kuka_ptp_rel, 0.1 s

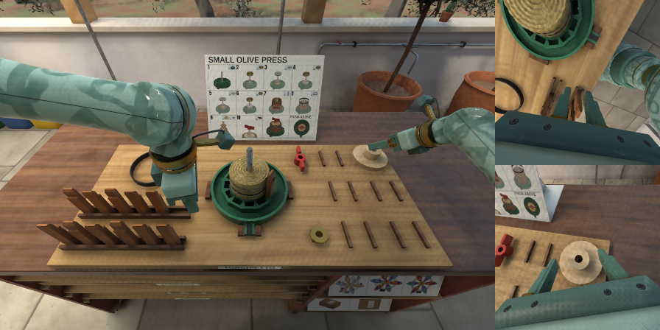R joints 45 50 -28 74 89 -70 -1, 624 -422 114, 60 25 -76, 38 -92 0, 75. L joints 111 34 -108 122 122 -89 33, 374 112 182, 0 -1 -100, -98 -19 0, 26. Torso joints 357. Base. Head 0 48. Camera 138 0 552, 67 0 -74, 0 -100 0

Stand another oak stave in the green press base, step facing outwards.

R: PTP_REL {A1 0.01, A2 -0.02, A3 0.00, A4 -0.05, A5 0.01, A6 0.00, A7 -0.04}
L: PTP_REL {A1 -0.24, A2 3.23, A3 -0.29, A4 2.71, A5 -1.09, A6 -0.53, A7 -2.72}
